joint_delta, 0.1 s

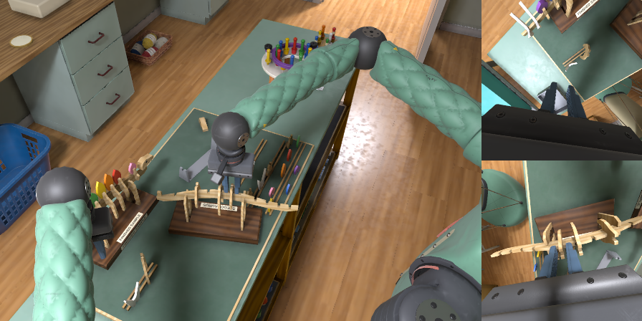R joints 96 12 -90 105 -85 89 -36, 622 188 187, 1 -1 -100, 77 63 0, 18. L joints 103 82 -89 111 97 -102 3, 628 566 275, -1 0 -100, -46 -89 0, 20. Torso joints 562. Camera 77 653 1069, 50 -46 -73, -67 -74 0

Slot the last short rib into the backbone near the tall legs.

R499500500501500500500507 L500500500501500500500500
